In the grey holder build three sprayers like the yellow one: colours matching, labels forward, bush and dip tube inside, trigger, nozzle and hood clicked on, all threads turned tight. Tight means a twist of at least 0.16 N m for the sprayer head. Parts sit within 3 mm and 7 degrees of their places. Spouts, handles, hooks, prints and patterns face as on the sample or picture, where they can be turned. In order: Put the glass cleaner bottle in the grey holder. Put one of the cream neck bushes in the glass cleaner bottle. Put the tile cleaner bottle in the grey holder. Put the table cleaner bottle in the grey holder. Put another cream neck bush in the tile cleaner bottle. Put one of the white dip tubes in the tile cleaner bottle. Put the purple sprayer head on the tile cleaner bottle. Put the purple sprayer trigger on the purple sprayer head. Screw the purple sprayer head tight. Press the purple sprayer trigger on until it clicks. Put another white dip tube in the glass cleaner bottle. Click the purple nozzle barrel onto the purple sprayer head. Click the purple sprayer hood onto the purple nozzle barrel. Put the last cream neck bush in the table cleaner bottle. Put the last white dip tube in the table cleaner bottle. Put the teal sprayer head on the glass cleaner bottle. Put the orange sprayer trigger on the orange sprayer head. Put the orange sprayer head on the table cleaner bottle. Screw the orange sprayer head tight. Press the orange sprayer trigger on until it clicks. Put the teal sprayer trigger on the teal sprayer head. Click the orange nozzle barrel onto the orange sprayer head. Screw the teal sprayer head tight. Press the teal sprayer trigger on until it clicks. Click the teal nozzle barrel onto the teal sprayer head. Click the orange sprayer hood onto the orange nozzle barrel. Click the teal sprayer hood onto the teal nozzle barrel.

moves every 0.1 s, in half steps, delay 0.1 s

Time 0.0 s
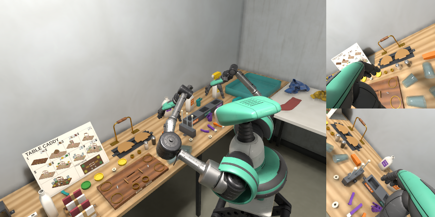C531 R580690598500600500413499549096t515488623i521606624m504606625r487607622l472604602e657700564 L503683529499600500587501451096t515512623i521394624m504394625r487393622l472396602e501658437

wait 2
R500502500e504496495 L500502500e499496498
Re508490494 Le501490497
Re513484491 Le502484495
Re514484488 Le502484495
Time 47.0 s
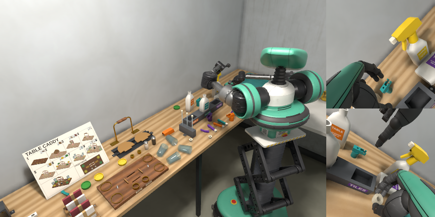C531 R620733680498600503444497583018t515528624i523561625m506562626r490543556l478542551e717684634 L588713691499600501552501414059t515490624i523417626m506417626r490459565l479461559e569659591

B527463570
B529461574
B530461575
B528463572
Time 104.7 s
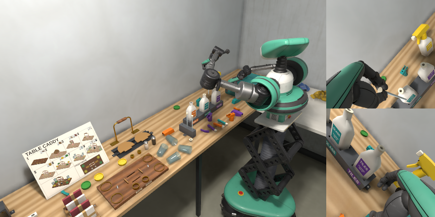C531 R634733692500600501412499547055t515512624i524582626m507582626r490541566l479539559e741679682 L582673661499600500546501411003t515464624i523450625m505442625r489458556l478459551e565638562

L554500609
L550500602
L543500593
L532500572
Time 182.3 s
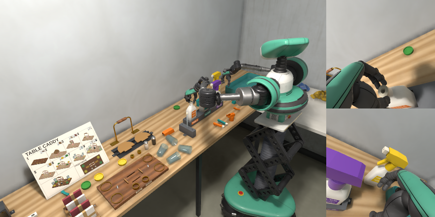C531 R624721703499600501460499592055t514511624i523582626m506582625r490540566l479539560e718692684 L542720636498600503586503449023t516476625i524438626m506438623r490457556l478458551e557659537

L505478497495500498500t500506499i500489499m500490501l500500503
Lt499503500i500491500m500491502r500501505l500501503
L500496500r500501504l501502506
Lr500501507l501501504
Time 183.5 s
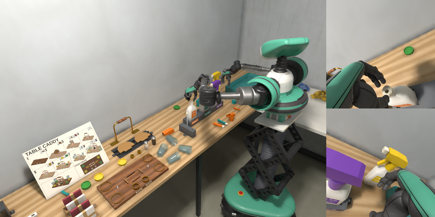C531 R624721703499600501460499592055t514511624i523582626m506582625r490540566l479539560e718691683 L543716636499600501586501448022t515472624i524435625m506435625r490460566l479461559e557658538

Li500505500m500505500
Lt500496500i500505500m500505500
Lt500496500i500506500m500505500
Lt500495500i500506500m500505500
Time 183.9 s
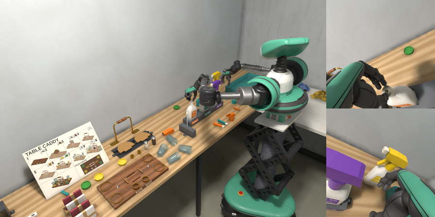C531 R624721703499600501460499592055t514511624i523582626m506582625r490540566l479539560e718691683 L543716636499600501586501448011t515467624i524441626m506441625r490460566l479461559e557658538

Lt500495500i500506500m500505500
Lt500495500i500506500m500505500
Lt499495500m500505500
Lt499495500
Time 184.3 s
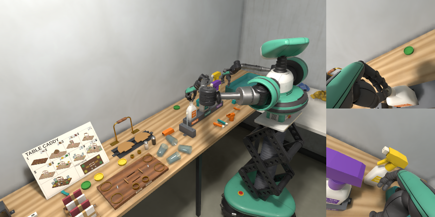C531 R624721703499600501460499592055t514511624i523582626m506582625r490540566l479539560e718691683 L543716636499600501586501448000t516462625i524448626m506447625r490460566l479461559e557658538

Lt500498499i499502499m500501499
Lt501493497i499504498m500503498r500499499l500500499
Lt501488495i498506497m500506497r500500497l500500498
Lt501494498i499503499m500503499l501500497
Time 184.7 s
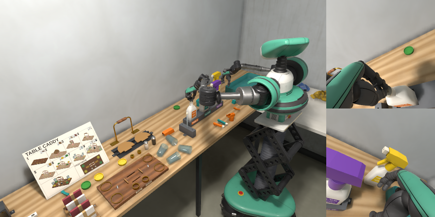C531 R624721703499600501460499592055t514511624i523582626m506582625r490540566l479539560e718691683 L543716636499600501586501448000t515459624i524450625m506450625r490460565l479461559e557658538

Lt500497500i500502500m500502500r500500497
Lr500500497l500500497
Lt500496499r499499498l500499498
L500500500t500497499i499501499m500501499
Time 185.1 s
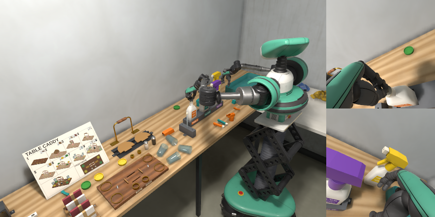C531 R624721703499600501460499592055t514511624i523582626m506582625r490540566l479539560e718691683 L543716636499600501586501448000t515459624i524450626m506450625r491460561l479461556e557658538

L500510500r500499501l500499501
L502522499
L502528499
L502530499t501493498i500501500m500502500
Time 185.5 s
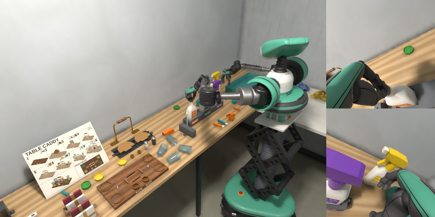C531 R624721703499600501460499592055t514511624i523582626m506582625r490540566l479539560e718691683 L543718636498600501586502449000t514460625i523452625m506451624r490459562l479460556e557659538

Lt502487495i499504498m499505498r499500499l500500499
L499528498t503483494i498506497m499507497r499500497l500500498
hold
Lt503484494r500499497l501499498
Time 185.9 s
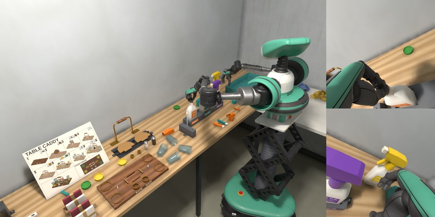C531 R624721703499600501460499592055t514511624i523582626m506582625r490540566l479539560e718691683 L543719636498600502586502448000t514457624i523451625m506450625r490459560l478460555e557659538

Lr500499497l501499498
Lm500508496l500499498
L497524499t503486494m500507496
L497506499t502495497i500499499m500499498r500500501l501501501
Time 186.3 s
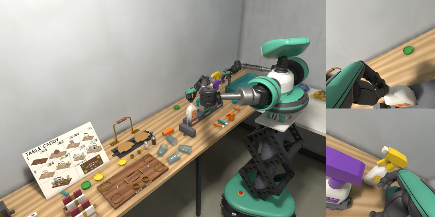C531 R624721703499600501460499592055t514511624i523582626m506582625r490540566l479539560e718692683 L543719636498600501586502448000t514456624i523451625m507450625r490458557l478459552e557659538

L498488496t501513501i501485501m500484501r500501504l501502503
L491472480t501526501i502473501m500478500r500501508l501502506
L483464452502502499500t500526502i502480501m500478501
L473476417i500485499m500485500
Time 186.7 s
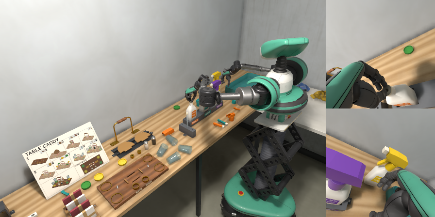C531 R623721703499600501460499592055t514511624i523582626m506582625r490540566l479539560e718692684 L542715633499600500586501448024t515472625i524432626m507433625r490460563l479461556e558658532

L464492390i499494499r500500502l500500502
L461500385
L464502395499502498500
L474502421
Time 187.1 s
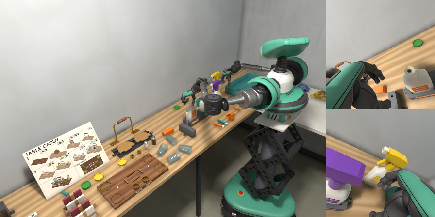C531 R624721703499600501460499592055t514511624i523582626m506582625r490540566l479539560e718691683 L535713611499600502585502448045t515483625i524423625m507423625r490460566l479461559e564661509

L483500448
L491500475
hold
hold
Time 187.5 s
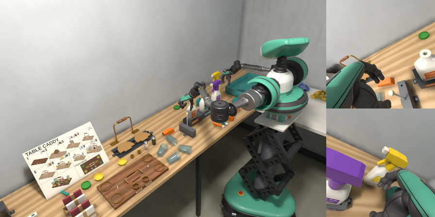C531 R624721703499600501460499592055t514511624i523582626m506582625r490540566l479539560e718691683 L531714601500600501585501447046t515483625i524423625m507423625r490460566l479461559e568662503

hold
L500512500t500492499i500504500m500505500
L501528502501502502500
L501538502t500493500i500504500
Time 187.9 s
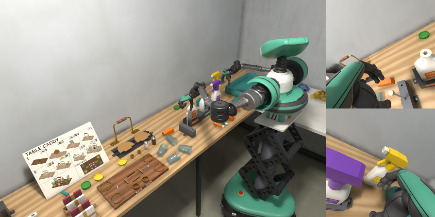C531 R624721703499600501460499592055t514511624i523582626m506582625r490540566l479539560e718691684 L531716601500600501585501447040t515480624i524425625m507425625r490460566l479461559e567662503

L501540502501500502500i500504500m500505500
L501534502t500497500i500504500m500505500
L503526501t500496500i500504500
L500514500t500496500i500504500m500505500
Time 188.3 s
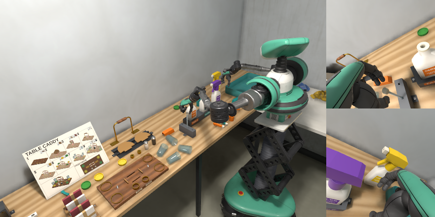C531 R624721703499600501460499592055t514511624i523582626m506582625r490540566l479539560e718691683 L531723602499600502584502447029t515474624i524430625m507431625r490460566l479461559e567663504

Lt500496500i500504500m500505500
L500500500t500496500i500504500
Lt500496500i500504500m500505500
Lt500496500i500504500m500505500
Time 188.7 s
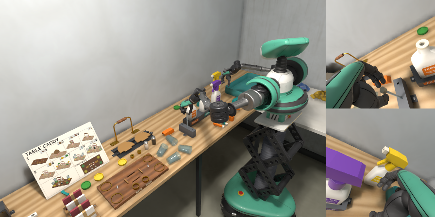C531 R624721703499600501460499592055t514511624i523582626m506582625r490540566l479539560e718691683 L531725602499600502584502447018t515469624i524435625m507437625r490460566l479461559e567664504

Lt500496500i500504500m500505500
Lt500496500i500504500m500505500
Lt500496500i500504500m500505500
Lt499500500i500504500m499500500
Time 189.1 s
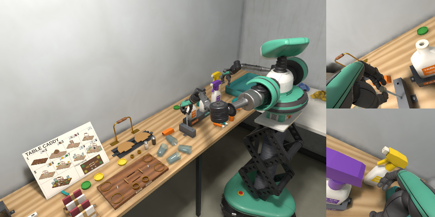C531 R624721703499600501460499592055t514511624i523582626m506582625r490540566l479539560e718691683 L531725602499600502584502447011t515466625i524439625m507441626r490460566l479461559e567664504

Li500504500
Li500505500
Li500505500
Lt501495498i500501499m500502499
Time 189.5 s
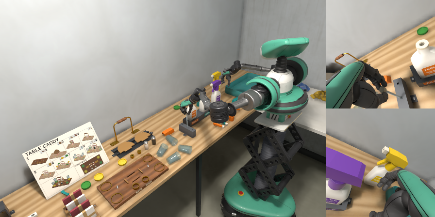C531 R624721703499600501460499592055t514511624i523582626m506582625r490540566l479539560e718691683 L531724602499600502584502447010t514467625i524444626m506441626r490460566l479461559e567664504

Lt502489497i499502498m500504498r500500498l500500499
Li499501499r500500497l501500497
L500496500t501490497i499504498m500505498
L500478500t501490497i499506498r500500497l501499497
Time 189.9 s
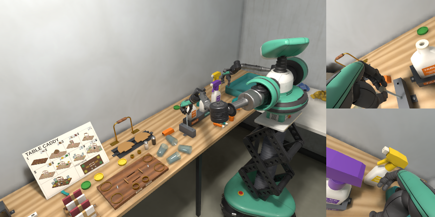C531 R624721703499600501460499592055t514511624i523582626m506582625r490540566l479539560e718691683 L531725602499600502584502447007t515464624i524443625m506441625r490460564l479461557e567664504

L502456499r500500497l501499498
L501438497m500505498l500500498
L501426497t500490497r500500497l500500498
L502418504500502500500
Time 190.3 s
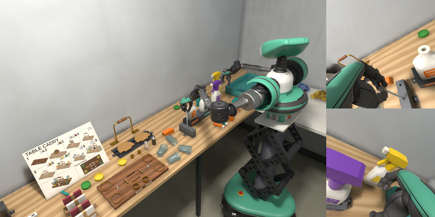C531 R624721703499600501460499592055t514511624i523582626m506582625r490540566l479539560e718691683 L532713602498600502585502447006t515464624i524444625m506442625r490460560l479460554e568662503

L502412512502504499500r500499497l500499498
Re501500502 L505402527500506500500e488474525
L507394542500510500500
L509390550500512500500r500499498l500499498
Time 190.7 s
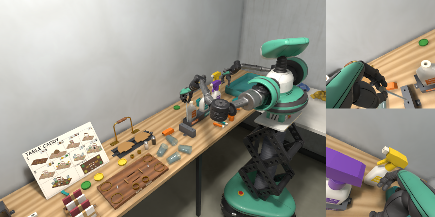C531 R624721703499600501460499592055t514511624i523582626m506582625r490540566l479539560e718692684 L532695605498600502583503444006t515464624i524444625m506442625r490459558l479460552e565657507

L510392553499514498500
L512402564498516501500
L515422578498518501500r499499499e483454577
L517458591500518500500
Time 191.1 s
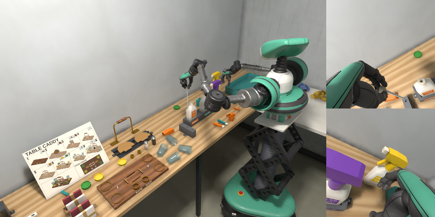C531 R624721703499600501460499592055t514511624i523582626m506582625r490540566l479539560e718691684 L535674618499600502576502435006t515464624i524444625m506442625r490458556l478459551e561649521

L518492593500518500500
L513514575500514500500m500506498r500499500
L508516548503508501500t501488496i498506498m500507497
L502510521503504501500t501486496i498507498
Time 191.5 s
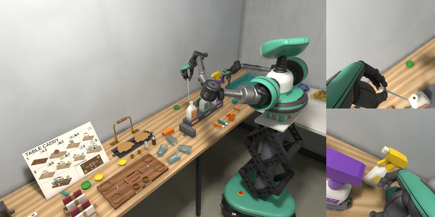C531 R624721703499600501460499592055t514511624i523582626m506582625r490540566l479539560e718691684 L538672636499600501568501426006t515464624i524444625m506442625r490457556l478459551e559646534

Lt501490497i498505498m500505497
L502500499
L502500499i499505498
L503500501m499505498
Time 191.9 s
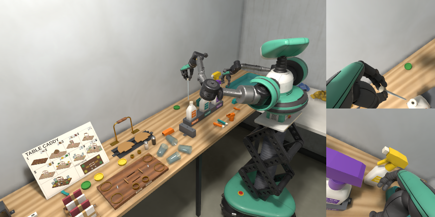C531 R624721703499600501460499592055t514511624i523582626m506582625r490540566l479539560e718691684 L538673636499600502567502426006t515464624i523443625m506442625r490457556l478459551e559646535

L514504497
L527508495
L528514494502500499500
L522518495
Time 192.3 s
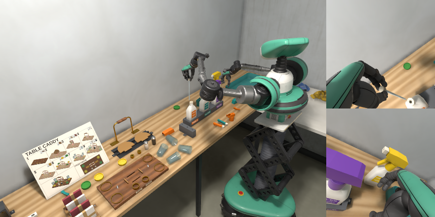C531 R624721703499600501460499592055t514511624i523582626m506582625r490540566l479539560e718691684 L542674636499600502567502426006t515464624i524443625m506442625r490457556l478459551e559647533

L510520497
L502516499
L500510500
hold
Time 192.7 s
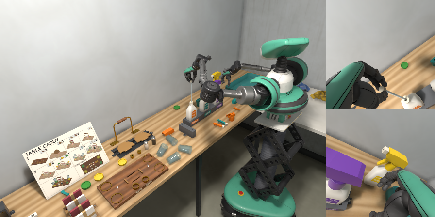C531 R624721703499600501460499592055t514511624i523582626m506582625r490540566l479539560e718691684 L543678636499600503567502426006t515464624i524443625m505442625r490457556l478459551e559648532

hold
hold
L500518500
L500540500t500490497e500506496
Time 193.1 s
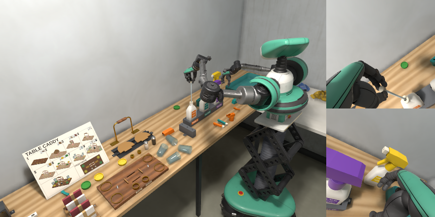C531 R624721703499600501460499592055t514511624i523582626m506582625r490540566l479539560e718691684 L544679636499600503567502426006t515464624i524443625m505442625r490457556l478459551e559649532

L500564500
L499576498503500501500
L498586496
L498590496
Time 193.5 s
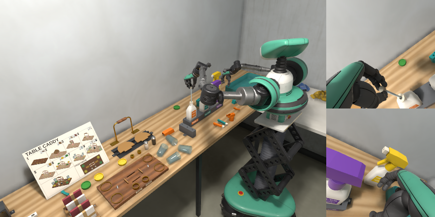C531 R624721703499600501460499592055t514511624i523582626m506582625r490540566l479539560e718692684 L543695636499600503567503426006t515464624i524443625m505442625r490457556l478459551e558653530

L501590497e498522496
L500584500
L500570500t500490497
L502558499
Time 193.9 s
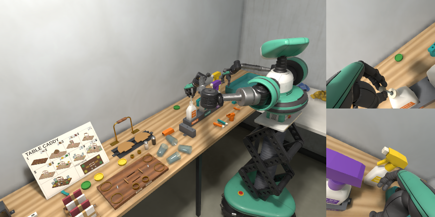C531 R624721703499600501460499592055t514511624i523582626m506582625r490540566l479539560e718691684 L543713636499600503567503426006t515464624i524444625m505442625r490457556l478459551e558658530

L500538500
L501524502t500491497
L500512500
hold
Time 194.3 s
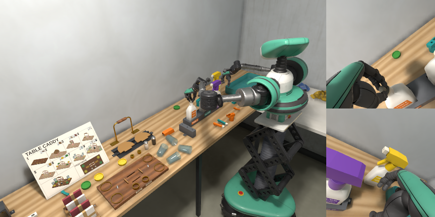C531 R624721703499600501460499592055t514511624i523582626m506582625r490540566l479539560e718691684 L543719636499600503567503426006t515464624i524444625m505442625r490457556l478459551e558660531

hold
hold
Lt500495498i499502499m500503499
Lt501500500i500499500m500501500
Lt500501500m500499500
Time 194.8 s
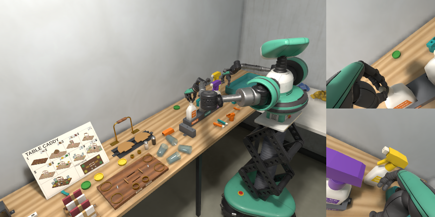C531 R624721703499600501460499592055t514511624i523582626m506582625r490540566l479539560e718691684 L543719636499600504567503426007t515465624i524443625m505442625r490457556l478459551e558660531

Lt500501500i500498500m500498500
Lt499502500i500498500m500497500
Lt500503500i500497500m500497500
Lt500508500i500490500m500490500r500502504l500501503
